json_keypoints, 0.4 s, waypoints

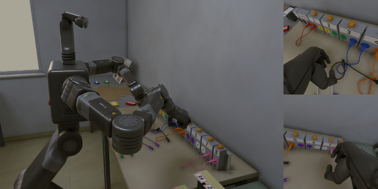R 465 -258 193, 11 30 -95, 94 -34 0, 12, tips 17 28 106, 18 66 108, 6 43 74, -10 40 66, -21 39 59. L 463 94 86, 13 -37 -92, -55 -80 24, 11, tips 17 -29 106, 18 -65 107, 6 -44 74, -10 -40 66, -22 -39 59. Base. Camera -9 -1104 652, 31 90 -30, 95 -32 1
{"right": {"points": [452.2, -293.5, 306.4, 449.8, -252.4, 192.6, 480.1, -263.5, 192.5], "thumb": [17.2, 27.6, 106.5], "index": [17.5, 66.4, 107.9], "middle": [6.0, 43.4, 74.0], "ring": [-10.0, 40.2, 66.0], "little": [-21.4, 39.3, 59.3]}, "left": {"points": [446.6, 138.1, 196.5, 454.2, 81.8, 89.6, 471.1, 106.4, 82.3], "thumb": [17.4, -28.7, 106.1], "index": [17.5, -65.2, 107.2], "middle": [6.4, -43.6, 73.8], "ring": [-9.7, -40.2, 65.9], "little": [-21.5, -39.1, 59.4]}, "base": [0.0, 0.0, 0.000]}

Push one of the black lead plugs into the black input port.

{"right": {"points": [452.4, -293.6, 306.3, 450.0, -252.6, 192.4, 480.1, -263.6, 192.3], "thumb": [17.2, 27.8, 106.4], "index": [17.2, 66.5, 107.9], "middle": [5.8, 43.5, 73.9], "ring": [-10.0, 39.9, 66.4], "little": [-21.2, 39.3, 59.3]}, "left": {"points": [475.4, 51.7, 178.9, 471.8, -4.7, 71.8, 501.0, 8.6, 68.7], "thumb": [17.4, -28.0, 105.9], "index": [17.5, -66.4, 107.3], "middle": [6.9, -43.7, 73.6], "ring": [-9.7, -40.2, 66.2], "little": [-21.4, -39.1, 59.7]}}
